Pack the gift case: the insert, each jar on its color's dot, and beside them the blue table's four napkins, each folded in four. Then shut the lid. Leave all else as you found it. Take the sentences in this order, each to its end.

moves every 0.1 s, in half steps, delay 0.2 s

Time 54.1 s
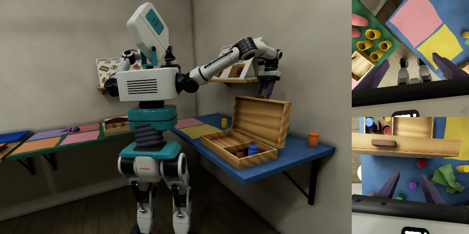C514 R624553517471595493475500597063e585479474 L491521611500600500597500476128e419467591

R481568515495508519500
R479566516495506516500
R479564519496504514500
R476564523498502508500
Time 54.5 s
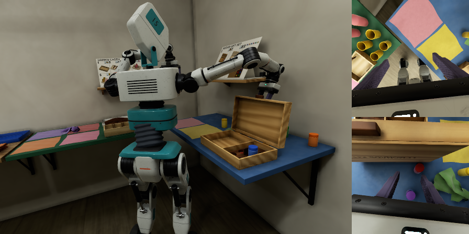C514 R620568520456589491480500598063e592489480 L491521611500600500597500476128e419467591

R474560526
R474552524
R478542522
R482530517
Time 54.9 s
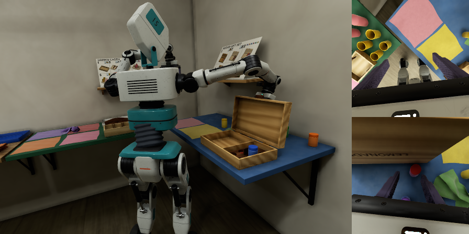C514 R615581525451587490482500598063e595498483 L491521611500600500597500476128e419467591

R489520513
R494512506
hold
hold
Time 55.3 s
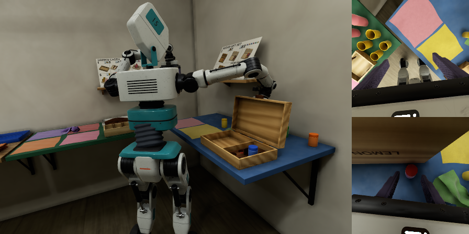C514 R611587528451587491482500598063e596501484 L491521611500600500597500476128e419467591

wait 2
R496506500
R490514499500500500497
R485524497
R482530496
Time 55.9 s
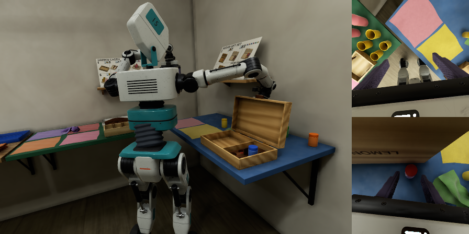C514 R611588528451587491482500598063e596501484 L491521611500600500597500476128e419467591

R480532497500500500497
R479532496
R485526497
R489518497
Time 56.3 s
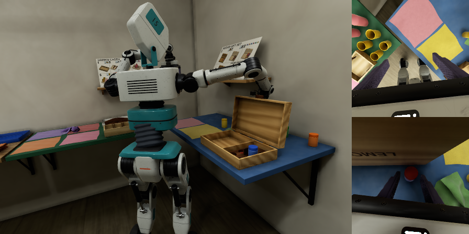C514 R607594527451587490482500598058e596501484 L491521611500600500597500476128e419467591

R495510498
hold
hold
R500500500500500500460
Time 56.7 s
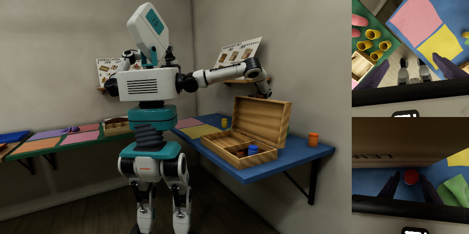C514 R604598527451587491482500598058e596501484 L491521611500600500597500476128e419467591

R500500500500500500460
R500498500500500500460
hold
R500500500500500500460
R500502500500500500460
hold
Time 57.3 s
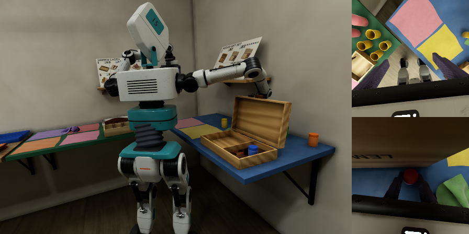C514 R604598527451587491482500598041e596501484 L491521611500600500597500476128e419467591

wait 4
R505492502
R514482501
R522468494
R527458487
R532446480
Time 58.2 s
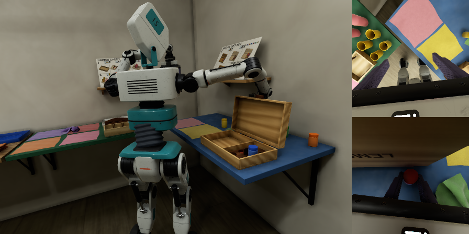C514 R606597527451587490482500598041e596501484 L491521611500600500597500476128e419467591

R537440472
R537436472
R534434471
R527432475
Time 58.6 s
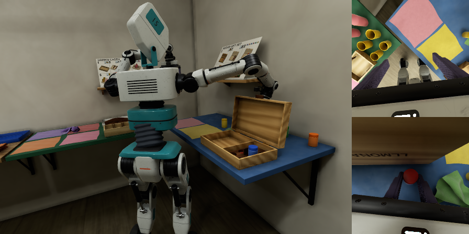C514 R613586523451587491482500598041e595496483 L491521611500600500597500476128e419467591

R518428479
R511424482
R507422484
R505422484e491480492
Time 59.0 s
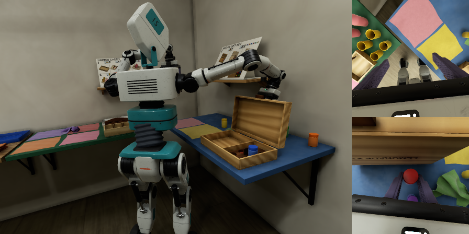C514 R619571517451587491482500598041e593491481 L491521611500600500597500476128e419467591

R505422484e488472500
R506422483e485456513
R506420483e483448523
R505422484e482448529
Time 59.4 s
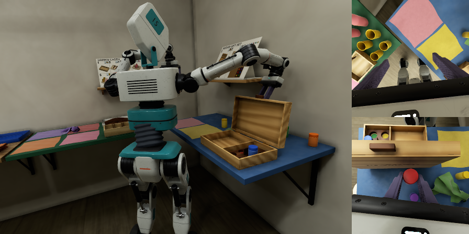C514 R620554514451587491482500598041e590485480 L491521611500600500597500477128e419467591

R503424485e482452533
R504434486e484460532
R505444488e486464540
R504458491499500503500e487470546
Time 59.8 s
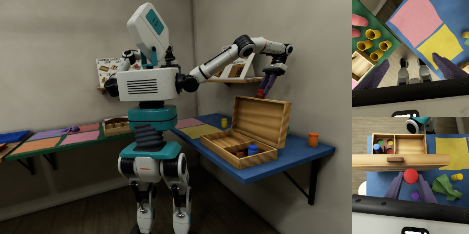C514 R621536510451587491482500598041e586474486 L491521611500600500597500476128e419467591

R502470495e489476545
R501484497500500500500e492484527
hold
R500500500
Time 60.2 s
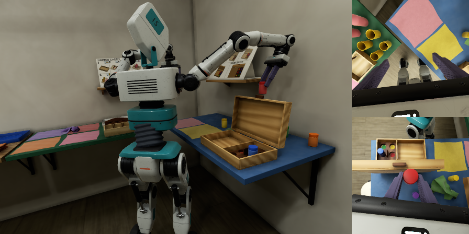C514 R622527508450586491482500598041e583467495 L491521611500600500597500476128e419467591

hold
hold
B499500493
B499500481
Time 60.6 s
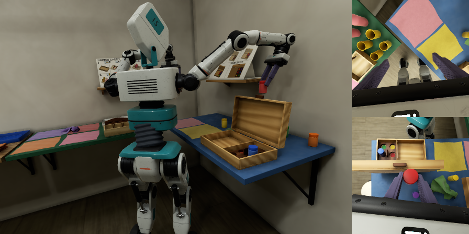C514 R622526508451587491482500598041e583466496 L491521611500600500597500476128e419467591

B500500468
R503500496 L503500498 B501500456
R501500497 B500500446
B500500437
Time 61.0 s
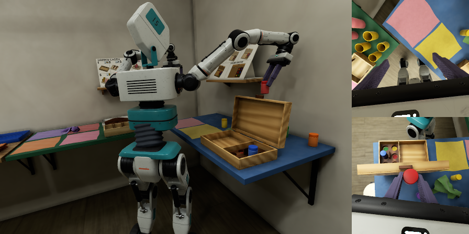C514 R622526499450587493487500599041e582466489 L496521609500600500596500471128e424467593

B500500431
R499498498 B500500427
B500500425
R499500498 B500500426
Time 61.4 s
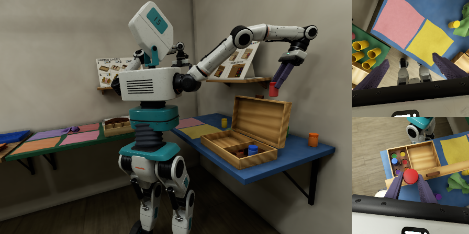C514 R618526469450587503506500600041e577466467 L515521600500600500589500454128e441467598

B500500430
L500500500 B500500436
B500500444
R501498502 B500500454
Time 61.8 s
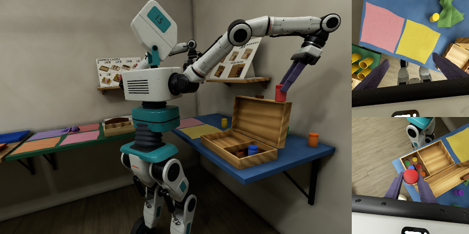C514 R606526434452587514528500596041e565466441 L535521585500600500576500435128e462467600

B500500466
L499500503 B500500479
R500500504 B500500491
L497500504
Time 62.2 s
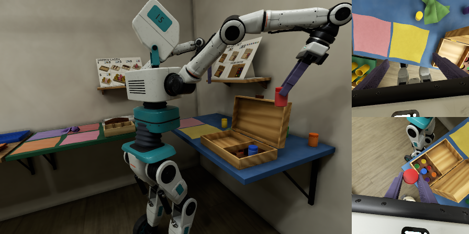C514 R595526414454587521541500591041e555466427 L546521574500600500566500425128e476467598

R501498502
hold
hold
hold
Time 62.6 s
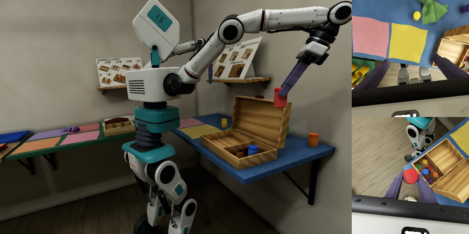C514 R594526413455587521543500590041e554466426 L547522573500600500565500424128e477467599

hold
R497502504500494500500
R497506506500488500500
R495508512500484500500
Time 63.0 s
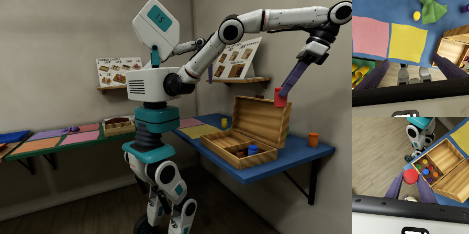C514 R594526412454587521542500591041e554466426 L547521573500600500565500424128e477467599

R494512517500480500500
R493514520500472500500
R489516522500468500500
R490518524500466500500
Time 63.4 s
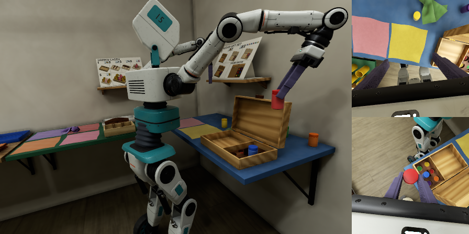C514 R592529415452586514529500596041e553464427 L547521573500600500565500424128e477467599

R490520524502466499500
R490520524502466499500
R490518524500466500500
R493518525500466500500
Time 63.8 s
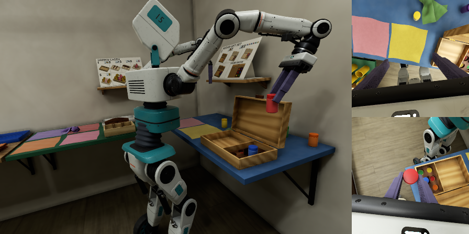C514 R590533420450587501503500600041e551461429 L547521573500600500565500424128e477467598

R493518525502466499500
R493518525502466499500e490500490
R492518523500466500500e492504486
R493520525501466502500e497506486
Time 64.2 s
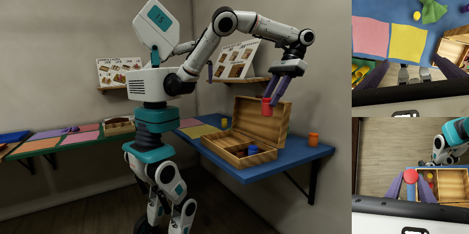C514 R588537426451587488476500597041e549458431 L547522573500600500565500424128e477467598

R493520525501466502500e497510483
R493520525502466499500e496506489
R493518525502468499500e497502495
R494518526500468500500e502506492
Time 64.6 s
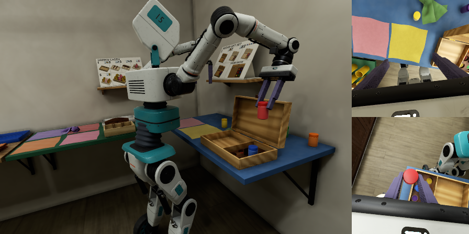C514 R587542431456586475451500587041e548459428 L547522573500600500565500424128e477467598

R494520526501466502500e505516484
R494520526503466501500e505512488
R493520525502466499500e503504498
R496518525500466500500
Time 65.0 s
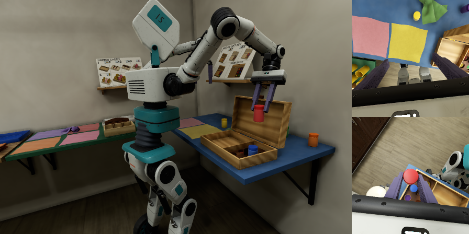C514 R585546437464586465431500572041e548461426 L547522573500600500565500424128e477467599

R496518525500466500500
R495520528500466500500
R494520526500466500500
R494520526501466502500
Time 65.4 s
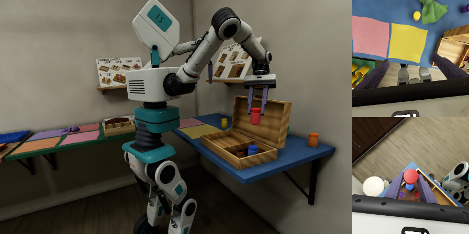C514 R584551442475587457414500551041e549461426 L547522573500600500565500424128e477467599

R495520528503466501500e511514496
R497520527502466499500e516524488
R497520527500466500500e517520493
R495522528501466502500
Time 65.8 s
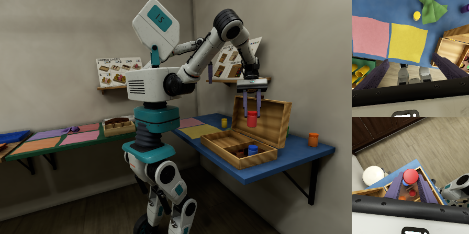C514 R583555448487587452404500527041e551462427 L547522573500600500565500424128e477467599

R494528531501466502500
R492538530500466500500
R492546530500466500500
R491552533503466501500
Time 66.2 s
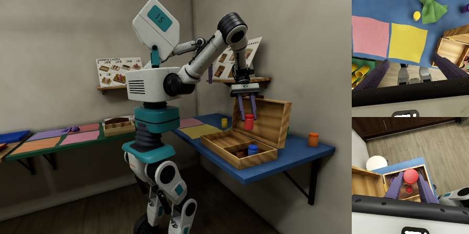C514 R582561454499586450400500501041e555465428 L547521573500600500565500424128e477467598

R491554533503466501500
R492558530502468499500
R493562525502474499500
R497564515501486502500
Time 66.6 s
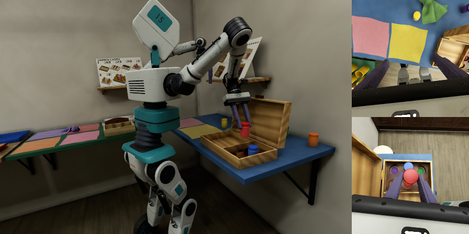C514 R580573461513587452403500475041e562468434 L547521573500600500565500424128e477467598

R499562507501496502500
R500550500
R498536501502500499500
R498518501
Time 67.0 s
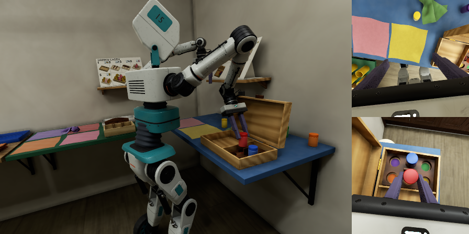C514 R580587464516587453406499466041e570473443 L547522573500600500565500424128e477467598

hold
hold
hold
R500502500
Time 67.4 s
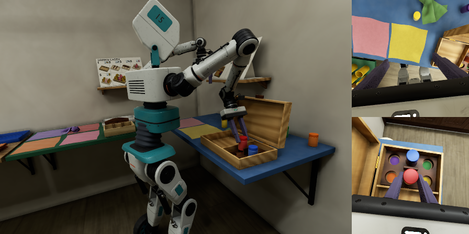C514 R580590464517587453406500466041e573476445 L547521573500600500565500424128e477467598

R500504500
R500506500
R500508500
R500510500
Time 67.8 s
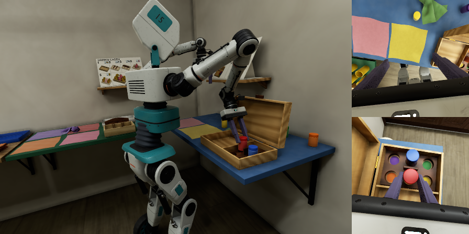C514 R580591464517587453406500466041e573476445 L547521573500600500565500424128e477467598

R500510500
R500510500
R500510500
R501510502
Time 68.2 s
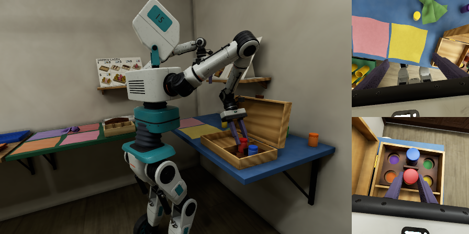C514 R580593464517587453406500466041e574477446 L547521573500600500565500424128e477467599

R499510503
R498510501
R500508500
R500504500
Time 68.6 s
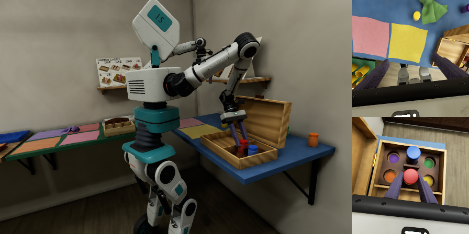C514 R580595464517587453406500466041e576479448 L547521573500600500565500424128e477467598

R500502500
hold
hold
R500500500500498500510
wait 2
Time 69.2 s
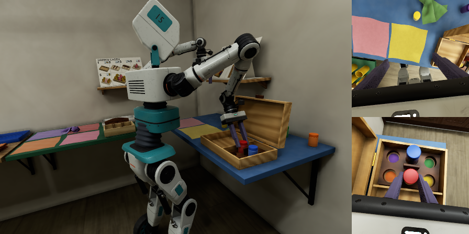C514 R580596464517587453406500466041e576480448 L547521573500600500565500424128e477467598

hold
hold
hold
hold
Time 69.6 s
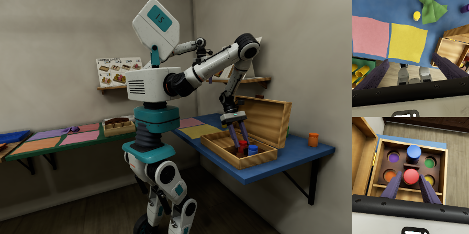C514 R580596464517587454406500465051e576480448 L547521573500600500565500424128e477467599

hold
R500488500
R500472500500500500503
R499456498
R502444495500500500504
R508432486502494503500
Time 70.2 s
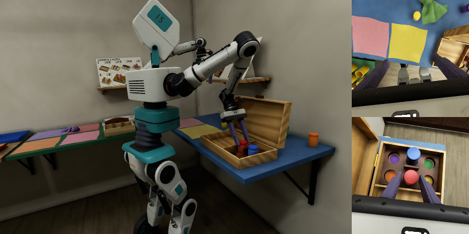C514 R580592464517587454406500465051e575478447 L547522573500600500565500424128e477467599

R515426478506486506505e434462423
R520430470509482508500e418460420
R522436465510478510500e412472421
R525436463511476512500e408484423
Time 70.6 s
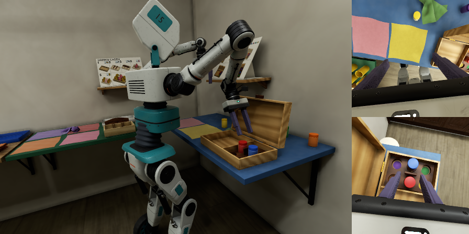C514 R582577461518589458409499458056e564470433 L547521573500600500565500424128e477467599

R528432459511476512503e407490433
R528430457511474512500e412496446
R528430457512474514500e424504455
R532434455511474512500
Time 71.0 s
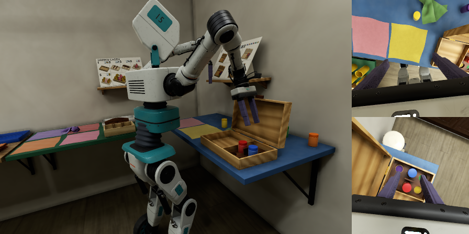C514 R588563452516594471418496442059e543466416 L547522573500600500565500424128e477467599

R534442451511474512500
R538450444510478510500
R544460439509480508503
R547466437508480509500
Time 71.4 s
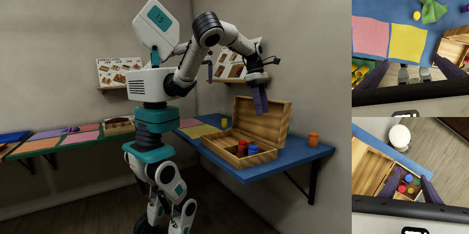C514 R595549442511598484431496427059e530469407 L547521573500600500565500424128e477467598

R550470433508482509500
R551472432507482508500
R550472433508482507500
R545474441507482508500
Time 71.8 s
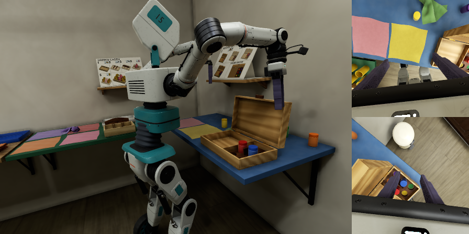C514 R605542428506600493443497418062e531474404 L547521573500600500565500424128e477467599

R538478449506486506500
R530484460504490503500
R522488469501492502500
R513494481
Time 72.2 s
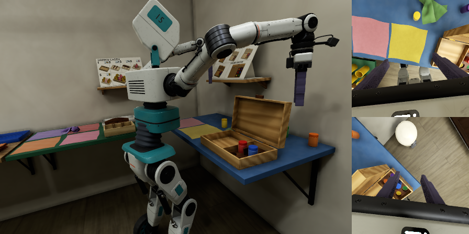C514 R614536415501600500453500412062e539479404 L547522573500600500565500424128e477467598

R506498494500498500500
hold
hold
hold
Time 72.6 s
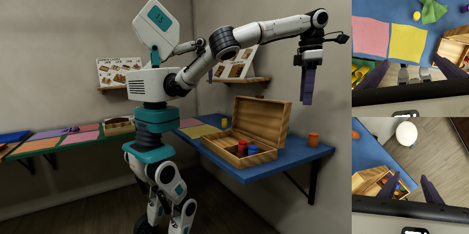C514 R616535412500600501456501410062e542481405 L547521573500600500565500424128e477467598

B500500505
B500500515
B500500529
R500500504 L499500503 B500500542
B500500553
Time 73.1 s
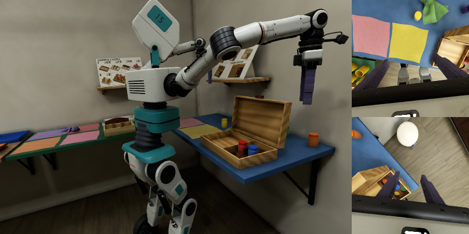C514 R618535415500600501457501410062e544480407 L545521574500600500567500425128e476467599

B500500562
R501500502 L498500501 B500500568
B500500572
B500500574
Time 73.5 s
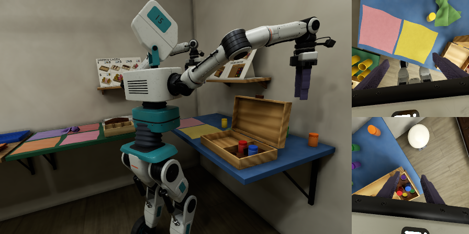C514 R630535441500600500472500404062e558480421 L534521587500600500577500436128e461467600

B500500573
B500500569
B500500562
B500500554
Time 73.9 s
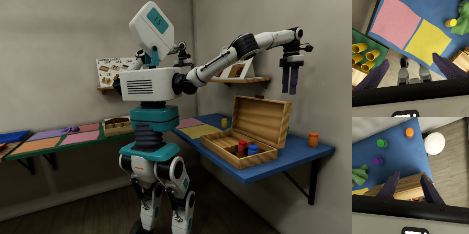C514 R640535481500600500494500400062e575480445 L513521601500600500589500455128e439467598

B500500543
R501500497 B500500530
L502500499 B500500516
R502500495 L503500498
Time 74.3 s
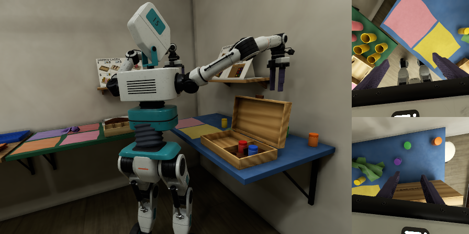C514 R641535511500600500511500401062e583480465 L496521609500600500596500471128e424467593

hold
hold
hold
hold
